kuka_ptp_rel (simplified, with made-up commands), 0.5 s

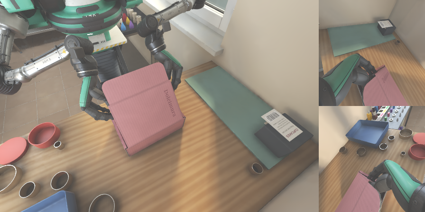R joints 55 35 -58 120 24 -102 155, 512 -80 1004, 57 47 -67, 27 -88 -39, 1, tips 12 36 124, 21 51 125, 4 53 126, -13 51 122, -28 49 109. L joints 86 54 -90 125 43 -88 173, 504 150 1005, 60 -43 -68, -20 -90 39, 1, tips 13 -37 125, 22 -52 125, 4 -55 125, -13 -54 122, -27 -49 109. Torso joints 294. Base. Camera 806 -61 1397, -52 28 -81, 48 88 0

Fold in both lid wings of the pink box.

R: PTP_REL {A1 -5.08, A2 0.83, A3 -0.32, A4 3.00, A5 -8.46, A6 2.36, A7 1.13}
R: GRIP(0.0)
R: SET_thumb({thumb_x 1.3, thumb_y 0.8, thumb_z 0.0})
L: PTP_REL {A1 -22.08, A2 -0.86, A3 18.07, A4 2.73, A5 -14.59, A6 -4.77, A7 -5.08}
L: GRIP(0.0)
L: SET_thumb({thumb_x 1.5, thumb_y -0.9, thumb_z 0.1})
